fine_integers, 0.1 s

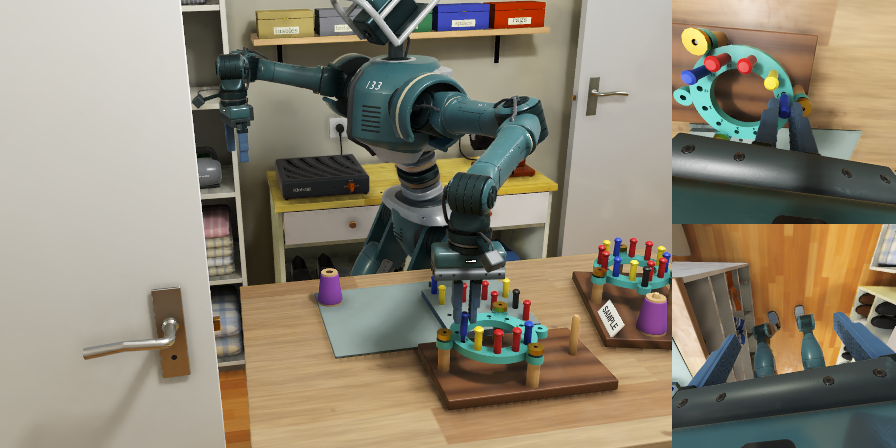R 437 -73 240, 0 0 -100, 0 -100 0, 110. L 285 722 131, 1 0 -100, 92 -39 0, 14. Base. Camera 859 1546 673, -36 -86 -36, -92 40 -3
43715,-7276,23992,-31406,7,6,11000,28532,72164,13141,26184,17304,68,1357,0,0,0

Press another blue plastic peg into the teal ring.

43714,-7270,23992,-31405,7,7,11000,28533,72167,12233,26185,17306,61,0,-1,-2,0
